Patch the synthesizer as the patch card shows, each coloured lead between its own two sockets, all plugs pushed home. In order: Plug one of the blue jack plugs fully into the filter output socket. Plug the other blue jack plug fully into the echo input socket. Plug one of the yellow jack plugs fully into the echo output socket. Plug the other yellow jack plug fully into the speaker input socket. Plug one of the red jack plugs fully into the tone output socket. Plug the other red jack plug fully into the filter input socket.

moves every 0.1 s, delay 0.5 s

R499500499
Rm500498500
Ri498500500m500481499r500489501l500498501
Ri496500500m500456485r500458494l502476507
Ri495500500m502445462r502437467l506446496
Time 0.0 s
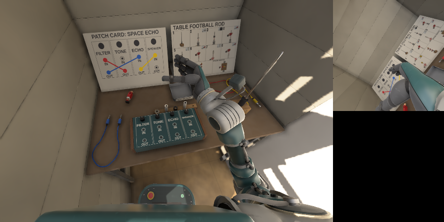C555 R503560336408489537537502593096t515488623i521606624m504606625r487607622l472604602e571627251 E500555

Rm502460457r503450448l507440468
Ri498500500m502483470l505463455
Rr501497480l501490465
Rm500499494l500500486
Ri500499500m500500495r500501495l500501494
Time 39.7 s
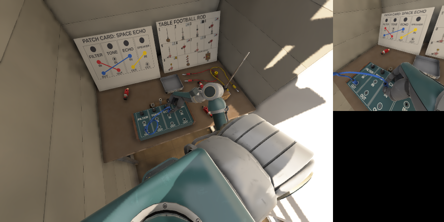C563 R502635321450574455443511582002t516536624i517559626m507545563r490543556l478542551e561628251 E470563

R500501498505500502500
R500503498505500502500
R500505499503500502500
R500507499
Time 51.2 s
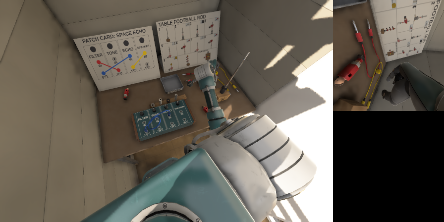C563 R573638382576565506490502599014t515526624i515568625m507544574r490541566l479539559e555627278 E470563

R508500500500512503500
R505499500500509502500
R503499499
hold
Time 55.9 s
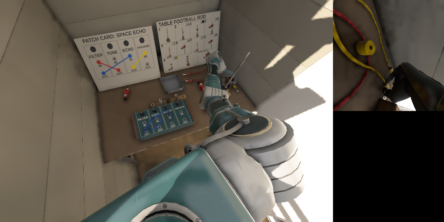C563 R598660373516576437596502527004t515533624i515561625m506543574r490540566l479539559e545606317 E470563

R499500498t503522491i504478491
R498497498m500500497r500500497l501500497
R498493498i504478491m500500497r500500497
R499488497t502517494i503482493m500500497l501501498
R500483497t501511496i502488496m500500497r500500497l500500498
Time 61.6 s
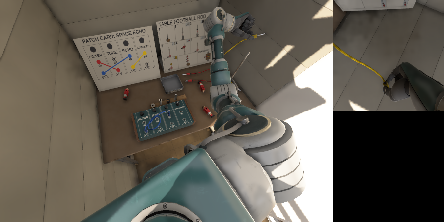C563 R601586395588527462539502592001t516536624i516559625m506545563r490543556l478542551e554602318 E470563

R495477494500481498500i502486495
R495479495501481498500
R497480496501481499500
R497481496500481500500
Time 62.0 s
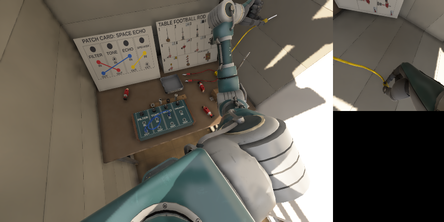C563 R598569392597517485515501599001t516536624i516559625m506545563r490543556l478542551e562605312 E470563

R498480496500481500500
R499479496500480501500
R500479495500480502500
R500477495499480502500t500514495
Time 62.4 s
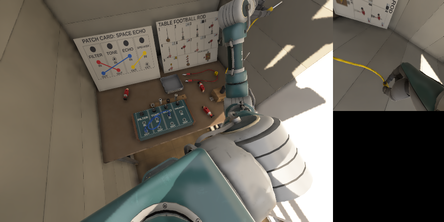C563 R596560391598514512488501599001t516536624i516559625m506545563r490543556l478542551e568606307 E470563

R500477495499481502500
R501475495498481503500t500516494i503484494
R501474495498481504500t501514495i503485495r500501499
R500472495497481504500t501516495i503484494
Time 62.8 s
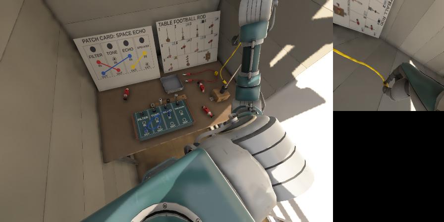C563 R595552391591515538462501592001t516536624i516559625m506545563r490543556l478542551e574605303 E470563

R498470495496481504500t501514495i502485494
R497466494494482505500
R492461494492485507500i502486495
R485458493489489509500t501517494i503485494
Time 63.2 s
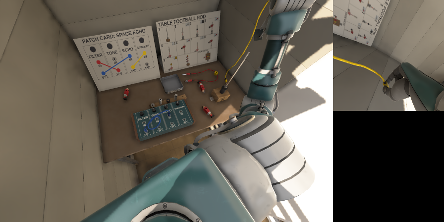C563 R594543391577519560438501579001t516536624i516559625m506545563r490543556l478542551e581600302 E470563

R476462493487498510500t501515495i502486495
R470470493487506510500
R463481494488511509500
R459489494489512509500t501518493i503483493
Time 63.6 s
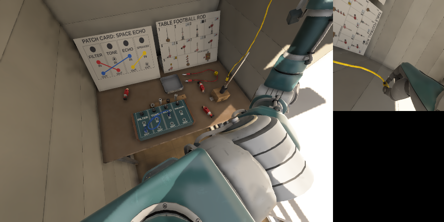C563 R593531390559529576421501561001t516536624i516559625m506545563r490543556l478542551e587589305 E470563

R457496494490512510500t502521492i504480492
R456500493491512510500t502524490i504477490e506421472
R458503494493510509500t502527488i504474487e495439484
R462504497494507507500t504530486i503471485e489458496
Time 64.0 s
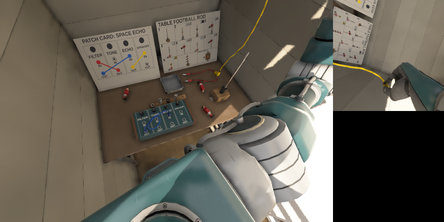C563 R583518387553549569421501561001t516536624i516559625m506545563r490543556l478542551e597564307 E470563

R470504498496505506500t506531485i503470483
R475504497496505505500t508531485i505470484
R478503496497504505500t507524490i504477489
R481501496498503504500t506516495i502484494m500501499
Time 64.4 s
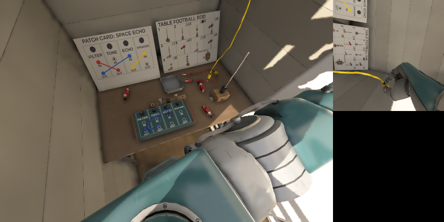C563 R566517385557564551433501574000t514537624i519558625m506545563r490543556l478542551e604531295 E470563

R489501497t505514496i501487495
R496500497t505514495
Rt503515495
hold
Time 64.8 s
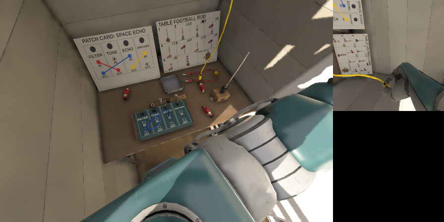C563 R555519384556572542439501580000t513537624i517558625m506545563r490543556l478542551e599516294 E470563

hold
hold
hold
R499499499
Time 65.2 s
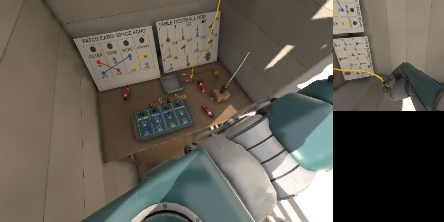C563 R551520383554574540441500581001t517536624i516558625m506546562r490543556l478542551e597512294 E470563

Rt500514495m500499501
hold
hold
hold
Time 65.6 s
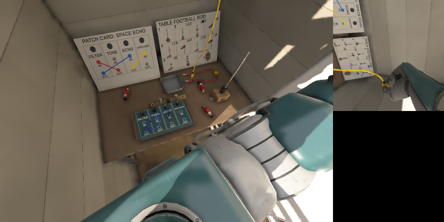C563 R551520383554574540441500581001t517536624i516558625m506546562r490543556l478542551e597512294 E470563

hold
hold
hold
hold
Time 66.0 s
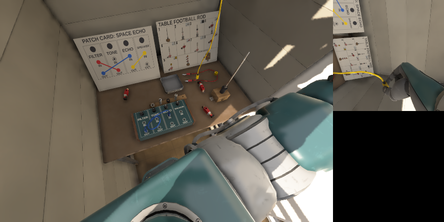C563 R551520383554574540441500581001t516536624i516558625m506545563r490543556l478542551e597512294 E470563

hold
hold
hold
hold
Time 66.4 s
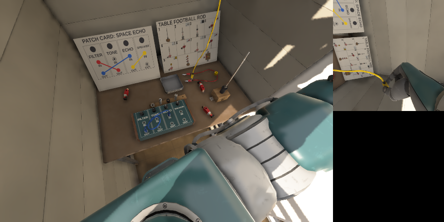C563 R551520383554574540441500581001t516536624i516558625m506545563r490543556l478542551e597512294 E470563

hold
hold
hold
hold
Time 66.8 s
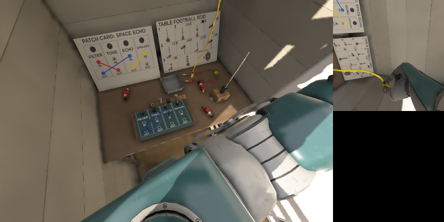C563 R551520383554574540441500581001t516536624i516558625m506545563r490543556l478542551e597512294 E470563

hold
hold
hold
hold
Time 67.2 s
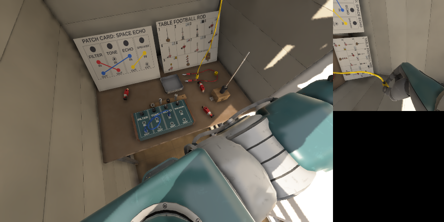C563 R551520383554574540441500581001t516536624i516558625m506545563r490543556l478542551e597512294 E470563

hold
hold
Rt499514495
hold
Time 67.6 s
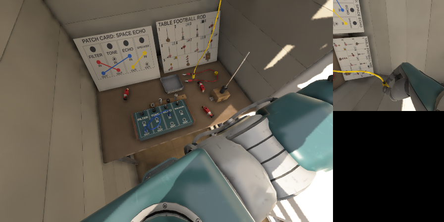C563 R551520383554574540441500581001t516536624i516558625m506545563r490543556l478542551e597512294 E470563

hold
hold
hold
Rt502514495
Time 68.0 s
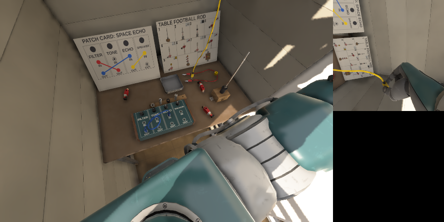C563 R551520383554574540441500581001t516536624i516558625m506545563r490543556l478542551e597512294 E470563

hold
hold
hold
hold
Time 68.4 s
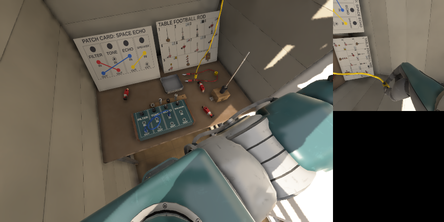C563 R551520383554574540441500581000t514536624i516559625m506545563r490543556l478542551e597512294 E470563

hold
hold
hold
hold
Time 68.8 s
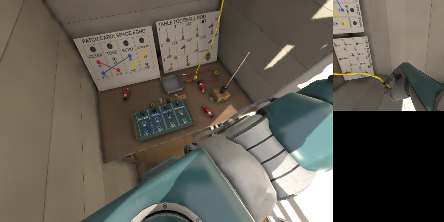C563 R551520383554574540441500581000t514536624i516559625m506545563r490543556l478542551e597512294 E470563

hold
hold
hold
hold
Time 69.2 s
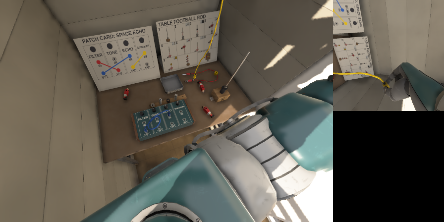C563 R551520383554574540441500581000t514536624i516559625m506545563r490543556l478542551e597512294 E470563

hold
R501506499498498502500t503514495
R502514500496496505500
R505525502494493507500
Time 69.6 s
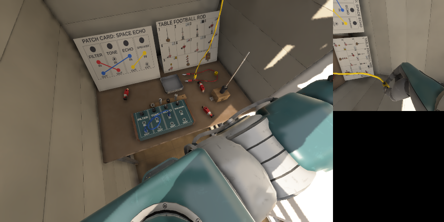C563 R551520383554574540441500581000t514536624i516559625m506545563r490543556l478542551e597512294 E470563

R507533503493491509500
R508541502491490510500
R508546500490489510500
R506550496489488510500
R504553493489488510500e492587518
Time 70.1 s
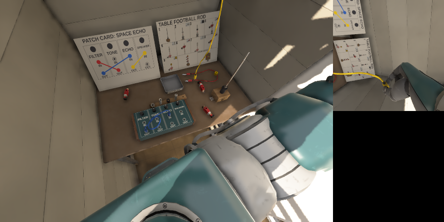C563 R552523384551577539439500579001t515536624i516559625m506545563r490543556l478542551e599515295 E470563

R503554488489490508500t502516494i503485494e484586514
R502554483490493507500t502520493i503482493e483575504
R500552477491495506500t503523491i504479491
R499551474491498505500t504526489i505476489
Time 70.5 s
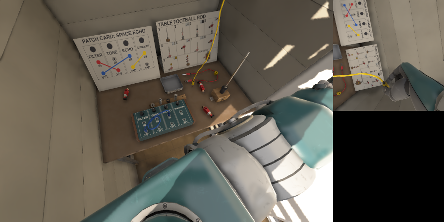C563 R554539385535587536429500570001t515536624i516558625m506545563r490543556l478542551e603535299 E470563

R496549473491500505500t504528487i505473486
R493548472490502506500t505531485i506470484
R490547471490504506500t504528487i505473487
R488545469489506507500t503520492i503481492m500501499e498530469
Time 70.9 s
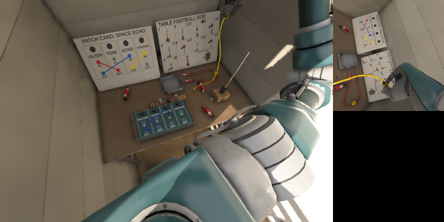C563 R555561380519595526419499559000t515536624i516558625m506545563r490543556l478542551e598568304 E470563

R485542468488508508500t502513495i502487495e499526467
R482539466487508510500e494527468
R479535467487508511500
R477531467487508511500m500499501
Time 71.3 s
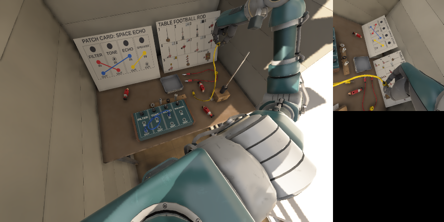C563 R553582370510598515418500558000t515537624i516558625m506545563r490543556l478542551e593590297 E470563

R477525468487508512500
R476522468487507513500
R476518469487507513500
R476516470488507513500
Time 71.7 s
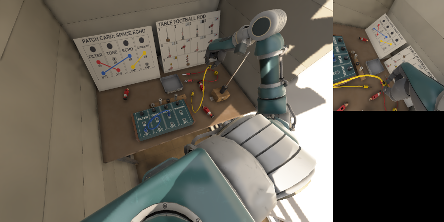C563 R547600357499600498424500566001t515536624i516558625m507546562r490543556l478542551e590602285 E470563

R476514471488506514500
R475514470488506515500
R475514470488506515500
R475514470489506515500
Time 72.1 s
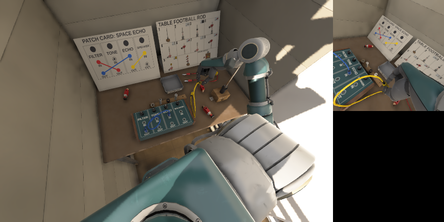C563 R537611343481596482432501573000t515536624i516558625m507545563r490543556l478542551e584613274 E470563

R475514471489505515500
R475515471489505515500
R475517472490505515500e482503458
R476518474491504514500e495494458
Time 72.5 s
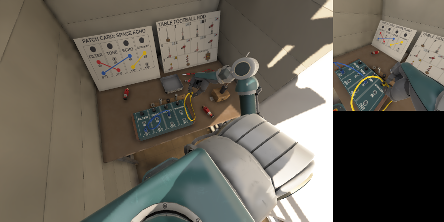C563 R526617331461586469439501579000t515536624i516558625m507545563r490543556l478542551e576621262 E470563

R481518479493503511500e504490465
R486518484495503508500e507489474
R491518490496502506500e510490482
R494517494e512491490
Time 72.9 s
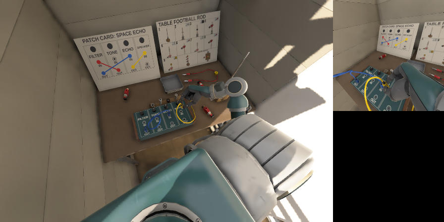C563 R516622319441570460445501584000t515536624i516558625m507545563r490543556l478542551e566626246 E470563

R497511497499501501500e509494496
hold
hold
hold
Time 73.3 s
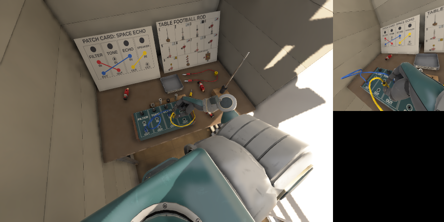C563 R507629311429555457449502586000t515536624i516558625m507545563r490543556l478542551e565623232 E470563

hold
hold
R499500500
R499500501
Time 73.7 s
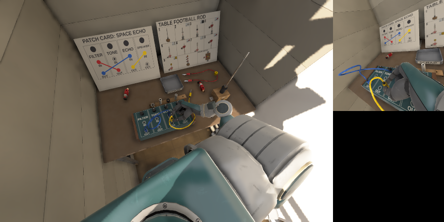C563 R506634309426552457451502587000t515536624i516558625m507545563r490543556l478542551e568620229 E470563

hold
R499500501
hold
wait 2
R501504500501500498500e505497500
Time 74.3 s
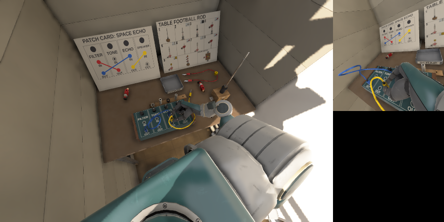C563 R506633309426552457451502587000t515536624i516558625m507545563r490543556l478542551e568621230 E470563

R502508500502500497500e510495500
R501510499502500497500e512494500
R500509499e510495500
R499508499t503514495e505496500
R499506500
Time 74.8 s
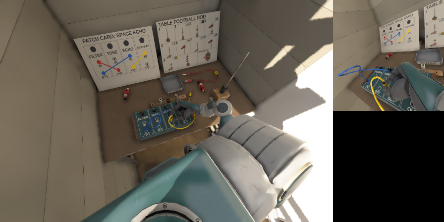C563 R506634309426552457451502587000t515536624i516558625m507545563r490543556l478542551e568621230 E470563

R499504500
hold
hold
hold
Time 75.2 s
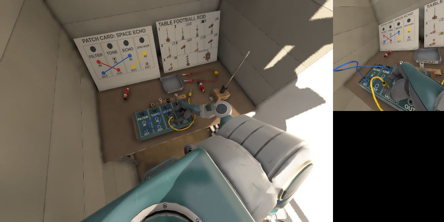C563 R507637309428555458451502587000t515536624i516558625m507545563r490543556l478542551e572618230 E470563

R499503499
R499506499
R499508500
R499508500
R499509500t502518494i503483494
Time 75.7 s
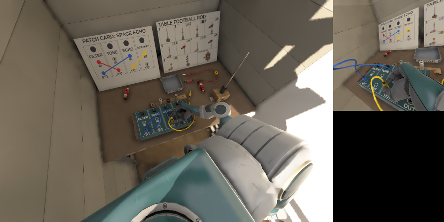C563 R507639309428555458451502587000t515536624i516558625m507545563r490543556l478542551e572618230 E470563

R499509500t503521492i504480492
Rt502524490i504477490
R499505499t502527488i503474487
Rt501530486i502471485
